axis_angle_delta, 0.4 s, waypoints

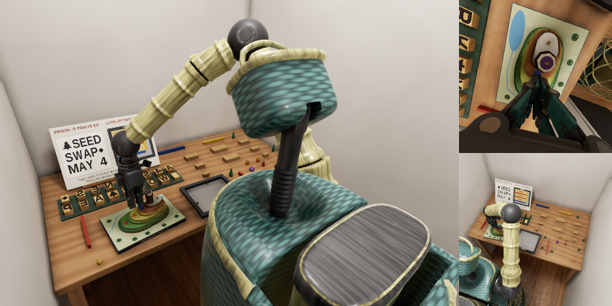R 558 156 111, -1 0 -100, -100 -7 1, 3. Base. Camera -219 348 740, 69 -54 -49, -59 -80 5

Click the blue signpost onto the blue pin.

position: 0.0 0.0 -0.2; gripper: 0.0
base: 0.0 0.0 0.0
